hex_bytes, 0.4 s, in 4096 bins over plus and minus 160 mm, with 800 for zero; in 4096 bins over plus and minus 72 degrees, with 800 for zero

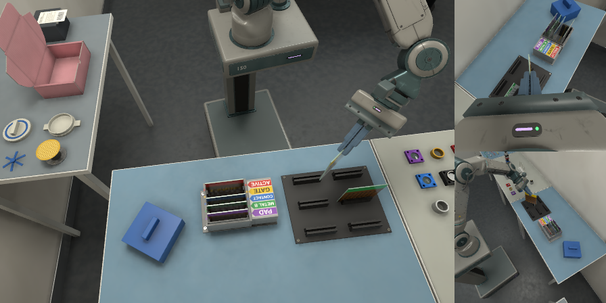R 238 559 305, -51 72 -47, -68 -1 74, 2. Camera 777, -5 88 48, 100 5 0

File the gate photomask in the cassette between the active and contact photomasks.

9EC98A9E5A5B80557AFFF
